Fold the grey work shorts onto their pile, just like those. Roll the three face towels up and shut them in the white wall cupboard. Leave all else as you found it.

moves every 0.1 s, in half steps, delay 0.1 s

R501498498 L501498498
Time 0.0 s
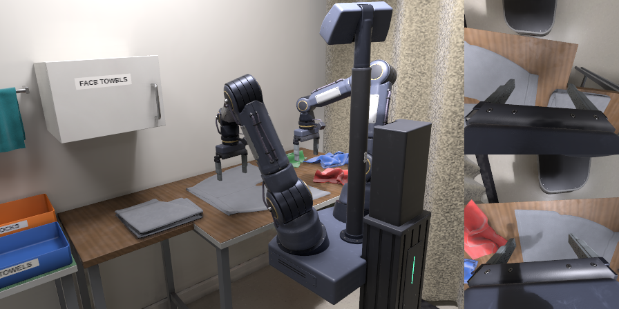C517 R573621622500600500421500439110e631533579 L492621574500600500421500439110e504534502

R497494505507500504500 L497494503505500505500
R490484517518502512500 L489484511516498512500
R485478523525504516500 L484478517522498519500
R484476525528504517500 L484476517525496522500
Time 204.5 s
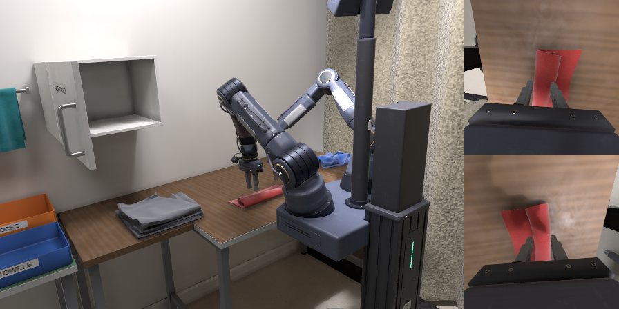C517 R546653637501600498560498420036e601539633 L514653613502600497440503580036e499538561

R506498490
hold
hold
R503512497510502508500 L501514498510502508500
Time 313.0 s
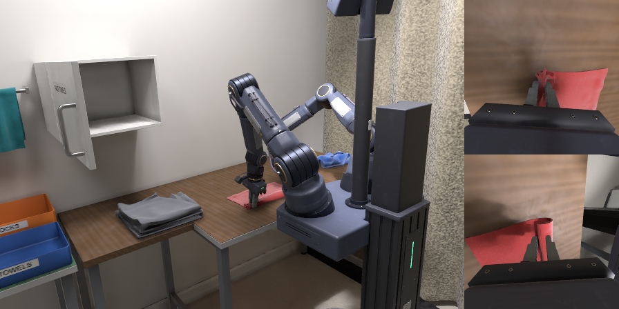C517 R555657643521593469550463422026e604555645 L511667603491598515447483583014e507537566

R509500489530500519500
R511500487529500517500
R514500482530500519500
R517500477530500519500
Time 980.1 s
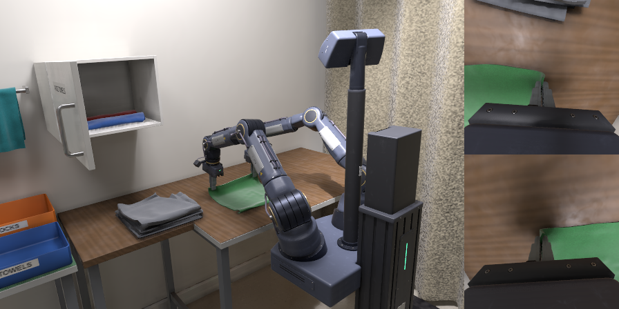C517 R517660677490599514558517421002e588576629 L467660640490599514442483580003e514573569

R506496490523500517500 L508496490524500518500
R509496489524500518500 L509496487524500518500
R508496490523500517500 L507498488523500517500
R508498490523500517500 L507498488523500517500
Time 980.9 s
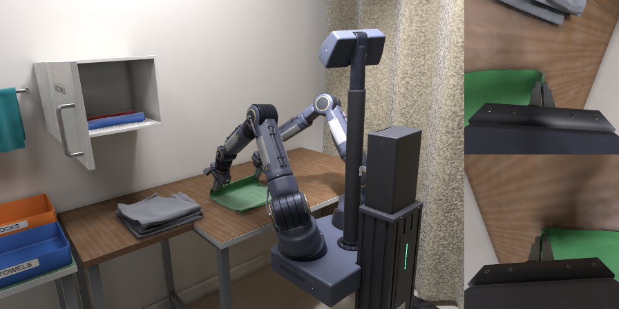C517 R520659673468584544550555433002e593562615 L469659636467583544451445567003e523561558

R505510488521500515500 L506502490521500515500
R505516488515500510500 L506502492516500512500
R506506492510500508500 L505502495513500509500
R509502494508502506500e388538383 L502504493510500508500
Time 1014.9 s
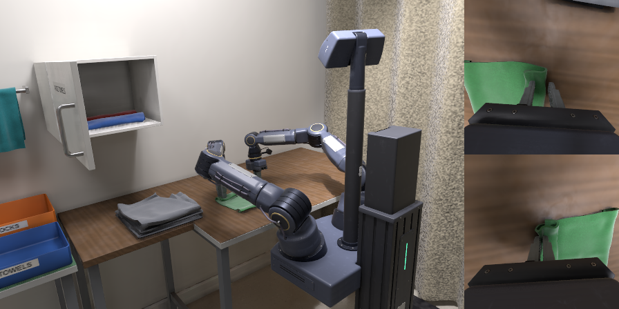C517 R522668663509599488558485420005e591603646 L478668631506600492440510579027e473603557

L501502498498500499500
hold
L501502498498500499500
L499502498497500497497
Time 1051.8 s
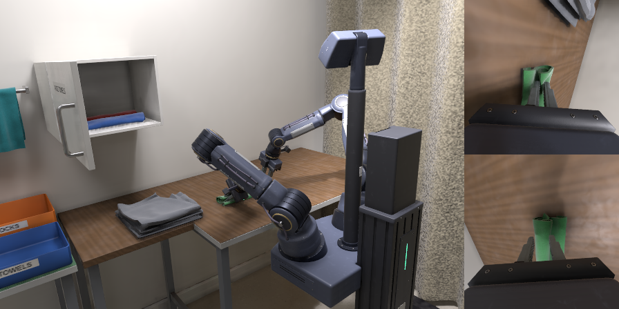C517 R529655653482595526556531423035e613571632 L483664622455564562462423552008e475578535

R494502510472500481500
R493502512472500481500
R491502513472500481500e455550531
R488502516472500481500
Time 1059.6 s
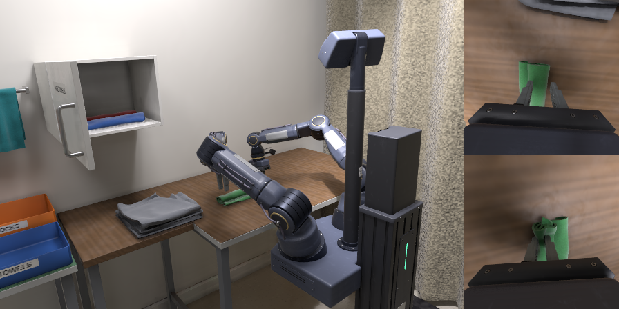C517 R526666657511598484555481419014e593593643 L480657626507599491442511581035e476591554

L501526498493502498500
L501526498
L501526498
L501526496
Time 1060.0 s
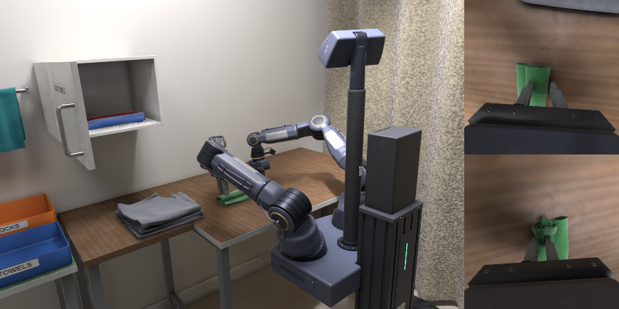C517 R526666657511598484555481419014e593593643 L480663626508599487443515581035e476594556

L503524495
L501516498
L501508498500500500497
R502504499500500500497
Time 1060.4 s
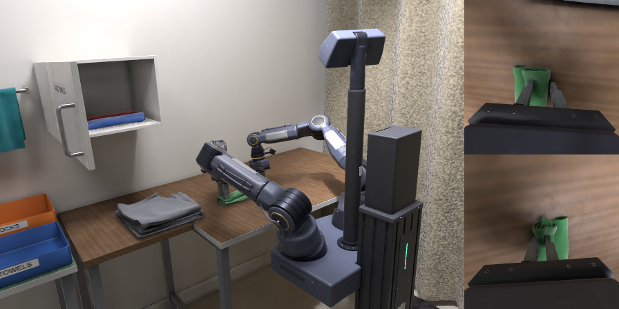C517 R526666657511598484555481419014e593593643 L480667625508599487443516581036e475595556

L500504500500500500500
L500504500499500498500
L499502498498500499500
L499502498498500501497
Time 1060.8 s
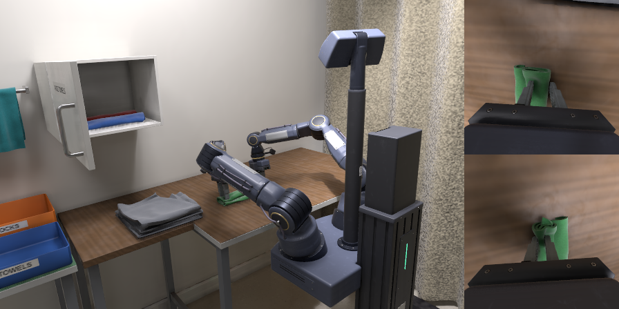C517 R526666657511598484555481419014e593593643 L480666625510598486443517581033e475596556

hold
L500502500500500500497
L500500500498500499500
L500502500498500499497
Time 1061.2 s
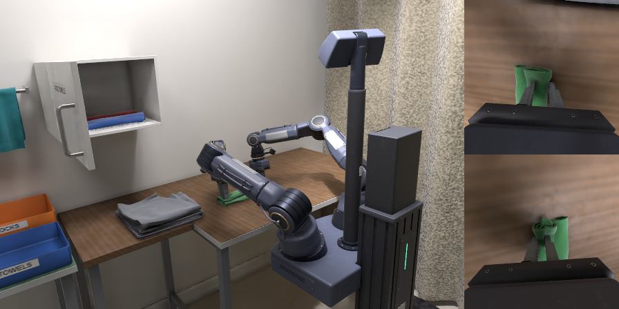C517 R526666657511598484555481419014e593593643 L480666625510598484444519580028e475596557

hold
L499502498502500501497
hold
L499502498500500500497
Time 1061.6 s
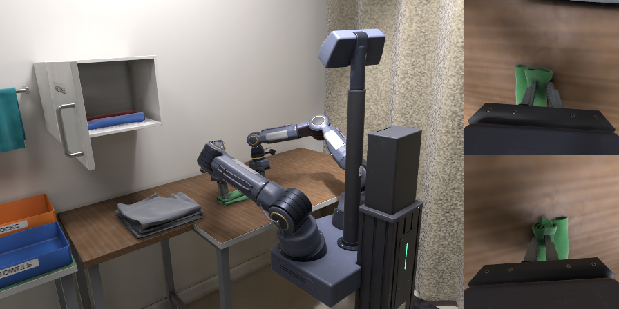C517 R526666657511598484555481419014e593593643 L480666625510598484444519581024e475596557

hold
L499502498501498502497
hold
L499502498500500500497
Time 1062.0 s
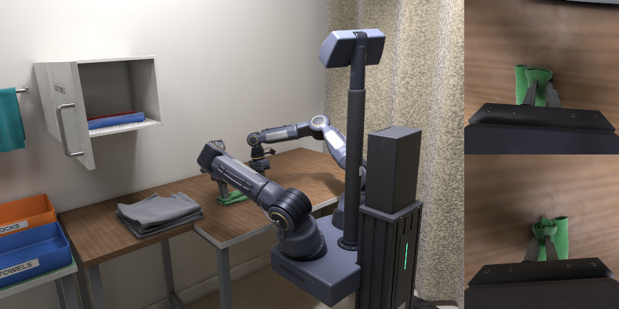C517 R526666657511598484555481419014e593593643 L480666625510598484443519580020e475596557

hold
L499504498500500500497
R502502499502500501500 L499502498503500503500
R501498502510500508500 L498498501510500508497
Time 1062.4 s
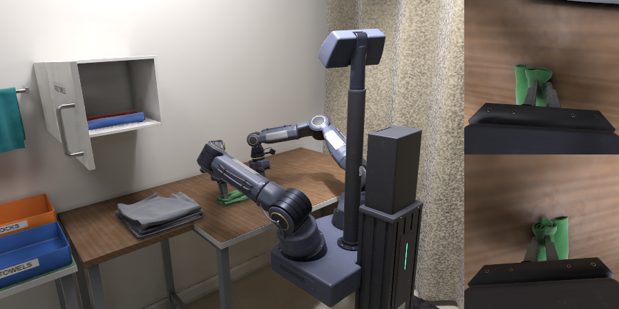C517 R526666657511598484555481418013e593593643 L480666625510598485443519580017e475596557

R499494504520498513500e528478497 L497494503518500514500
R497490505525498516500 L497490503523500517497
R497490505526498518497 L496488501526500518500
R497488505526498518500 L497488503526500518497
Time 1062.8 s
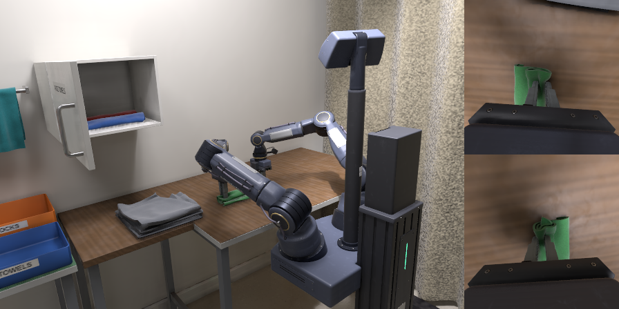C517 R526665658501600499557499418013e600587641 L480665626500600499442501582014e475590550

R497490505526498518497 L499490502526500518500
R497490505523498517500 L497492503525500516497
R497490505523500517497 L497490503525500516500
R497490505525500516500 L496490501525498516500e500476471
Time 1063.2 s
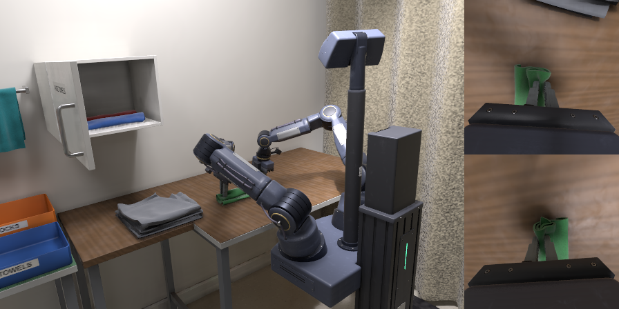C517 R525663659488598516556520420011e605580638 L479663627488598517444480580012e475583543

R499492504526500518500 L498490501526498518500e503476472
R499492502526498518500 L500492500524500518497
R501492502525500516500 L500492500524500518500
R500490500525500516497e512480482 L500490500523500517500
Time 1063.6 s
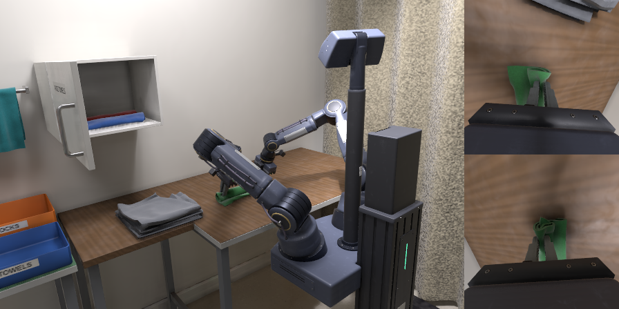C517 R524661660477591533553541426011e609574634 L479661627476591533447459574010e477578538

R500492500523500517500 L499490498525500516500
R502492499523498517500 L501492498525500516500
R502492499525498516500 L501492498524498518500
R503494497526500518500 L501494498524498518500
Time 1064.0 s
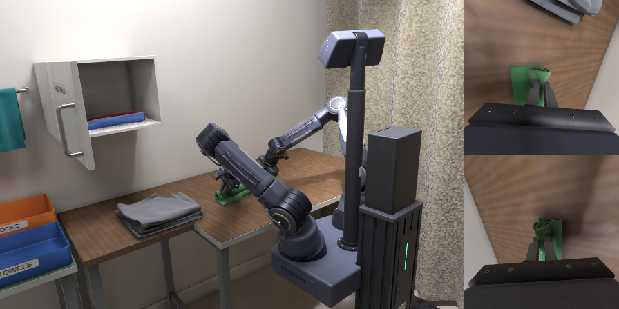C517 R524660660466581548548559435010e610570630 L479660627465581548453441566010e480573534

R503494497524500518500 L503494495523500517500
R505496495525500516500 L504496493525500516500
R506496492525500516500 L506496490526500518500
R508498490526500518500 L508498490526500518500
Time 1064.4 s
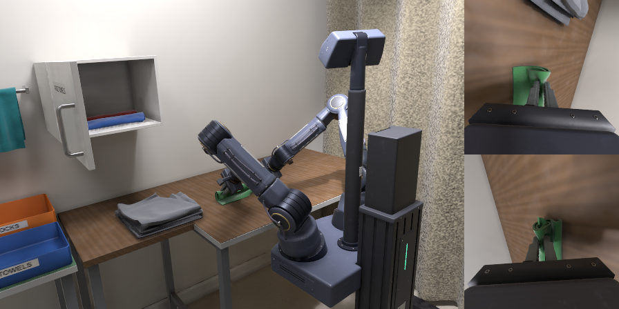C517 R525659659457567560540574446010e610569629 L479659626456567560461426554010e480572534

R508498490523500517500 L508496490523500517500
R509500487516500512500 L509500487516500512500
R509504487508500506500 L510506485508498506497
R512510484500500500500 L512510484500498500500
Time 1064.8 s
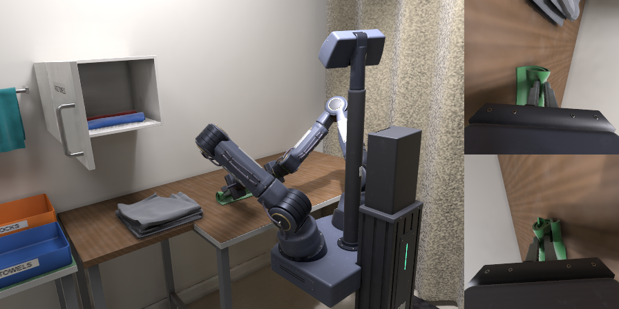C517 R527660657451556567533583455010e609572632 L481660624451556567467417545010e478575535

R512514484495500495500 L512514484495500495500
R514516482490500492500 L514516482490500492500
R512516482487500491500 L512516482487500491500
R508510490490500494500 L508508490490500494500
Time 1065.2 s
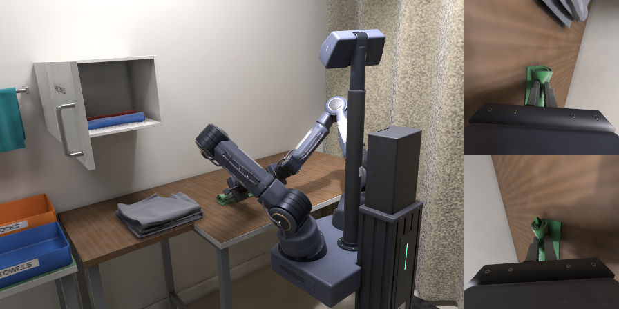C517 R529663654454562563537578450010e609571631 L484663621454562563463422550009e479574535

L503502495
R502500499499500498500
hold
hold
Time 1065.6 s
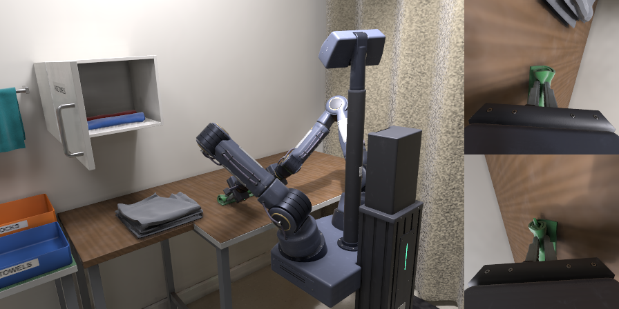C517 R529664653455564562538577449010e609571631 L484663620454563562463423551009e479574535

hold
hold
hold
R504500499
hold
hold
hold
R502500499500500500515
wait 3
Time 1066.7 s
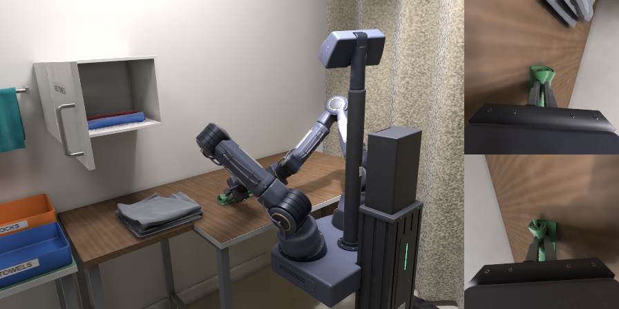C517 R529664653454563562538577449010e610571631 L484663620454563562463423551009e479574535

hold
hold
R500496500
R498494501
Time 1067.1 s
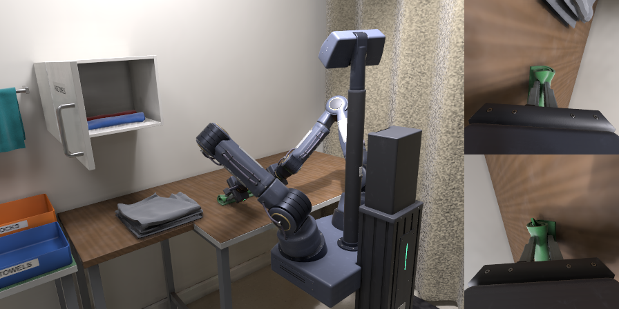C517 R530664654455564562538577449025e610571631 L484663620454563562463423551009e479574535

R499494502
R498496501
hold
hold
R506496492495500497500
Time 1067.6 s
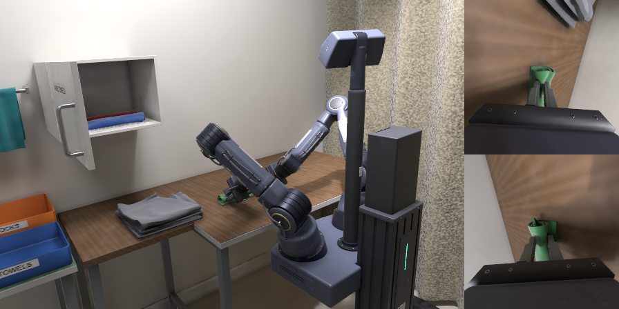C517 R529663654455564562538577449025e610570631 L484663620454563562463423551009e479574535

R515490479487500491500
R518484474482500486500
R511480480479500483500
R501476489477502483500
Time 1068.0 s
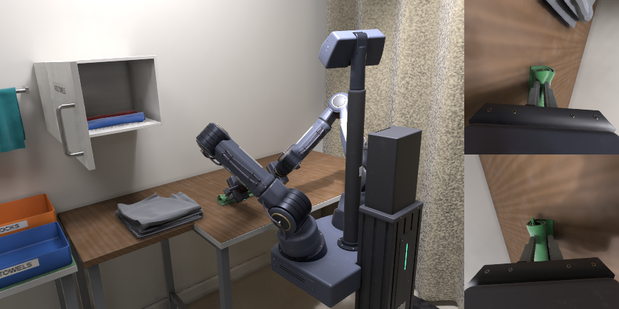C517 R532661650459572556543569442025e613565625 L484663620454563562463423551009e479574535

R492470492475502484500
R483468490474500482500
R479470491474498482500
R481480491474500482540
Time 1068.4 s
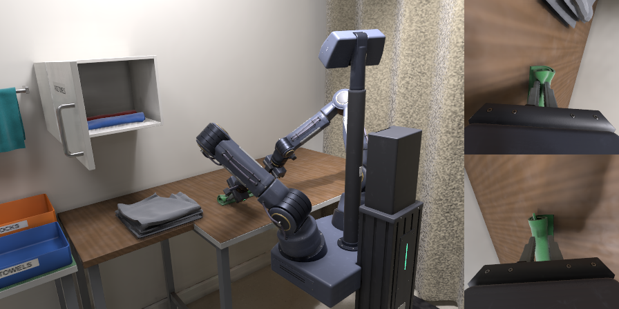C517 R529655649470585543550552431025e613564623 L484663620454563562463423551009e479574535

R483488492474500482540
R483496492472500481540
R484500496472500481540
R483502498472500481528
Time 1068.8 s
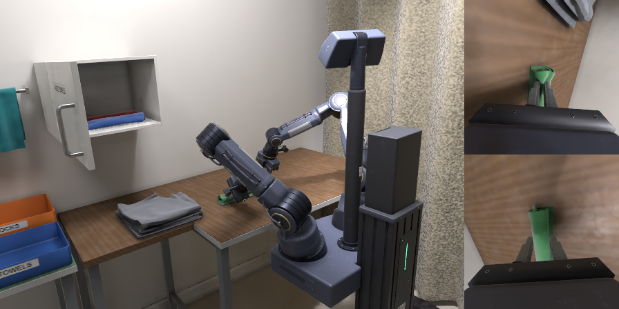C517 R525653648482595525556531423049e608569629 L484663620454563562463423551009e479574535

R483502498472500481500
R484502500472500481500
R484500500474500480500
R484500502474500480500
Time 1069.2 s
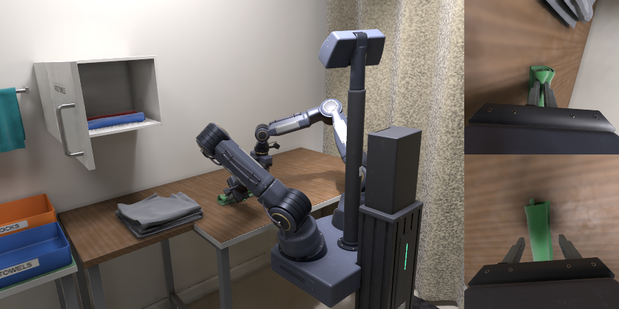C517 R522654648496600506558507419070e598577634 L484663620454563562463423551009e479574535

R483502505474500480500
R487502506477500483500
hold
hold
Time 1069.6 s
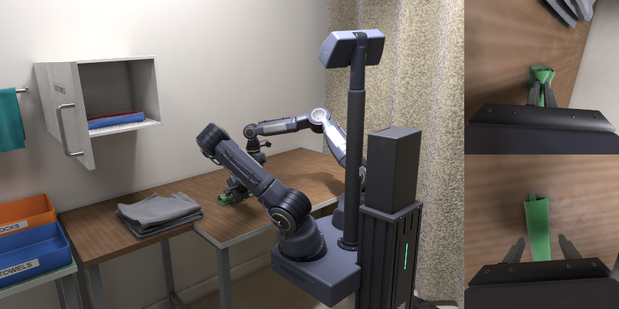C517 R518654649508599488558486420070e589585636 L484664620454563562463423551009e479574535

hold
hold
R502512499500502500500
R501524498498502499500e495520512
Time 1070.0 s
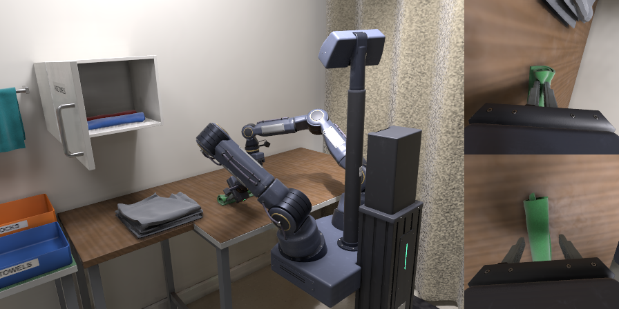C517 R518654649508599488558486420070e589585636 L484663620454563562463423551009e479574535

R501530498497502497500
R501528498
R501528498
R502530499498500501500
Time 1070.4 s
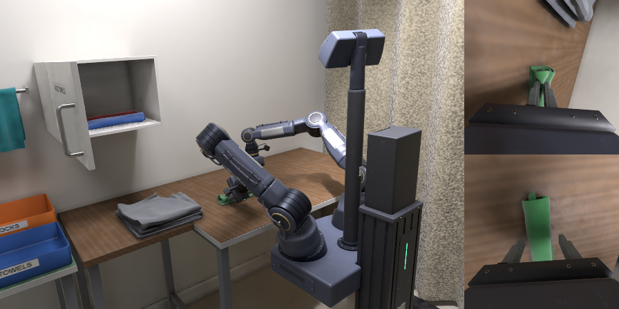C517 R519660649510599487557484419070e588589638 L484663620454563562463423551009e479574535

R502530499
R502528499
R501516498
hold
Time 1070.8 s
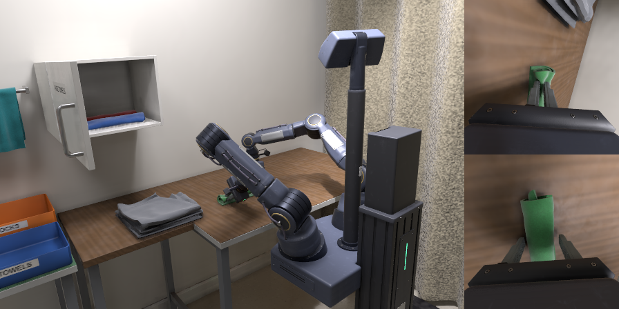C517 R519666649510599486557483420070e587591639 L484663620454563562463423551009e479574535

hold
R502498499500500500497
hold
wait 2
R501498498502500499497
